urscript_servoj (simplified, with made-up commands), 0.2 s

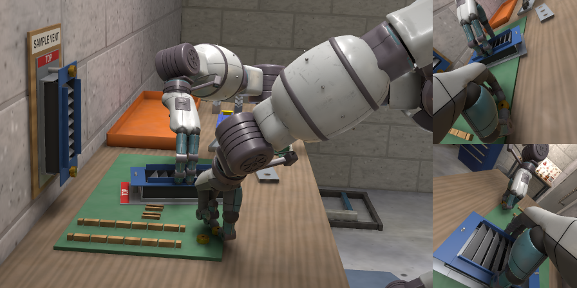R joints 122 11 -73 74 102 -73 -39, 781 205 70, 3 2 -100, -16 99 1, 97, tips 21 0 153, 30 117 155, 6 118 154. L joints 7 133 -2 99 1 40 89, 698 430 10, 1 -3 -100, -50 87 -3, 8, tips 24 -37 133, 27 -76 135, 8 -55 79. Torso joints 269. Base. Camera 688 1595 512, 1 -96 -26, -100 -3 5
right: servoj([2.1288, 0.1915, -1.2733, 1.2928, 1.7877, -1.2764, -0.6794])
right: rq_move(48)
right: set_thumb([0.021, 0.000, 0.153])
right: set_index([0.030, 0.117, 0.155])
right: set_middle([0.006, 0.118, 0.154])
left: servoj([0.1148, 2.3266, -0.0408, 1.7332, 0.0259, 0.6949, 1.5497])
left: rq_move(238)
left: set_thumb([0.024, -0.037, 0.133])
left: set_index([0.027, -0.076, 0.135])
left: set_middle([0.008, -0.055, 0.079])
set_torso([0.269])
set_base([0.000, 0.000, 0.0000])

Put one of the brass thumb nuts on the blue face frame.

right: servoj([2.1205, 0.1904, -1.2802, 1.2883, 1.7837, -1.2751, -0.6848])
right: rq_move(79)
right: set_thumb([0.023, 0.028, 0.153])
right: set_index([0.029, 0.099, 0.156])
right: set_middle([0.005, 0.108, 0.154])
left: servoj([0.1339, 2.3362, -0.0478, 1.7305, 0.0284, 0.7114, 1.5596])
left: rq_move(255)
left: set_thumb([0.025, -0.040, 0.132])
left: set_index([0.027, -0.072, 0.134])
set_base([0.000, 0.000, -0.0001])
